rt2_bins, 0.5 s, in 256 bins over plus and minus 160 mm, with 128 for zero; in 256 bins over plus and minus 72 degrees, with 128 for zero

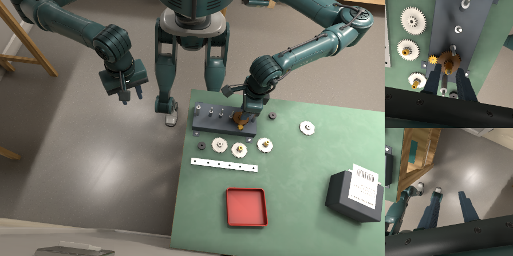R 460 -172 162, 1 0 -100, 48 -88 1, 37. L 448 185 90, 1 0 -100, -100 8 0, 29. Base. Camera 815 -4 735, -42 3 -91, -4 100 5

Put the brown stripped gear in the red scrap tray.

0 128 128 128 128 128 128 169 128 128 107 128 128 128 232 128 128 128
